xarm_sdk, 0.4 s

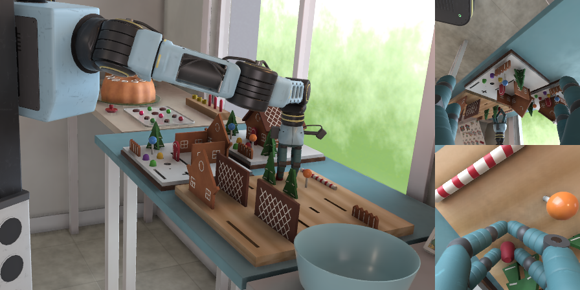R 536 -417 866, 0 0 -100, -87 -50 0, 0, tips 19 -6 131, 19 6 131, -19 15 131, -19 -15 131. L 414 219 1057, 15 -51 -85, 97 25 2, 112, tips 19 66 131, 19 -66 131, -19 -66 131, -19 66 131. Base. Camera -769 -978 1352, 82 49 -29, 53 -85 6
right.set_servo_cartesian([536.0, -417.3, 865.9, 179.8, -0.1, -60.2])
right.set_gripper_position(0)
right.move_thumb(18.6, -5.6, 130.8)
right.move_index(18.6, 6.2, 130.9)
right.move_middle(-18.6, 14.8, 131.3)
right.move_ring(-18.6, -14.6, 131.2)
left.set_servo_cartesian([414.2, 219.2, 1056.7, 178.3, 32.1, 103.8])
left.set_gripper_position(850)
left.move_thumb(18.6, 66.1, 131.0)
left.move_index(18.6, -66.1, 131.0)
left.move_middle(-18.6, -66.1, 131.0)
left.move_ring(-18.6, 66.1, 131.0)
base.move(0.0, 0.0, 0.0)

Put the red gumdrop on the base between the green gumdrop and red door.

right.set_servo_cartesian([534.3, -412.0, 936.8, 179.8, -0.1, -60.8])
right.move_thumb(18.6, -3.0, 130.1)
right.move_index(18.6, 2.5, 129.2)
right.move_middle(-18.6, 9.0, 129.3)
right.move_ring(-18.6, -8.8, 129.3)
left.set_servo_cartesian([414.2, 219.2, 1056.8, 178.3, 32.1, 103.8])
base.move(0.1, 0.1, 0.0)
